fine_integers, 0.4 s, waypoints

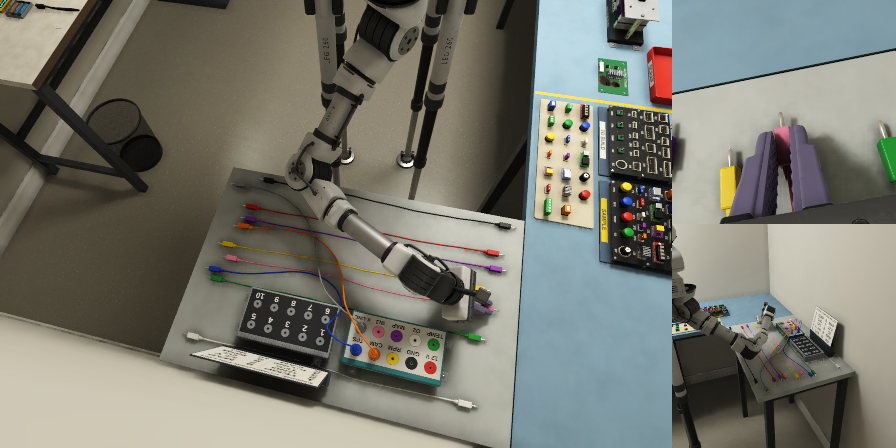R 757 240 22, 10 74 -66, 99 -13 0, 11. Base. Camera 967 -37 952, -39 -7 -92, -6 100 -5
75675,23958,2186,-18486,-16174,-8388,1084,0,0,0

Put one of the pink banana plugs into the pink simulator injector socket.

77242,18411,7174,-19727,-20278,-5583,0,0,-1,-2
